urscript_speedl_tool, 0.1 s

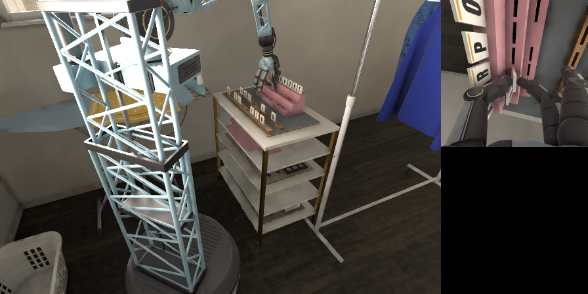R 291 583 1533, 19 98 10, -91 21 -36, 8, tips 0 -16 176, 30 100 175, 0 15 178, -30 95 176. Base. Camera 709, -2 57 82, 100 4 0

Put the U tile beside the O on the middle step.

speedl(in_tool([-0.001, 0.002, -0.053, 0.00, 0.00, 0.00]), a=5)
rq_move(241)
set_thumb([0.000, 0.000, 0.000])
set_index([0.000, 0.000, 0.000])
set_middle([0.000, 0.000, 0.000])
set_ring([0.000, 0.000, 0.000])
set_base([0.000, 0.000, 0.00])
